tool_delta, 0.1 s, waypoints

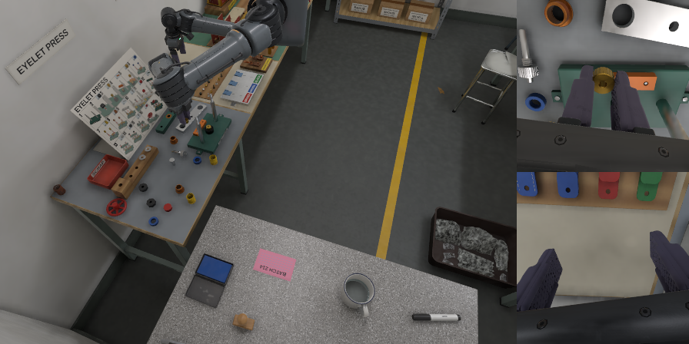R -427 984 1371, 0 100 0, -12 0 -99, 94. L -357 1013 977, 0 100 0, 51 0 86, 22. Base. Camera 1919, -3 83 56, 100 4 0

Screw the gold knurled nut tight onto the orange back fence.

R500500500500500500500 L468539519500500481490 B500500500
